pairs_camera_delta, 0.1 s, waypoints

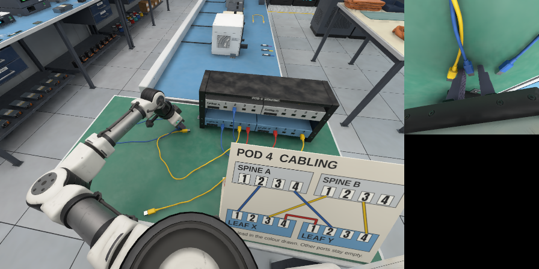R -98 -44 796, 32 36 88, -66 -58 48, 24. Base. Head -10 50. Camera 596, 0 -64 -77

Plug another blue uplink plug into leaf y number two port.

position x=-8 y=+6 z=-4 rotation rx=-0.2 ry=+0.8 rz=+1.1 grip=+1 | base forward=+0 left=+0 turn_left=+0.0 | head pan=-0.4 tilt=-0.1
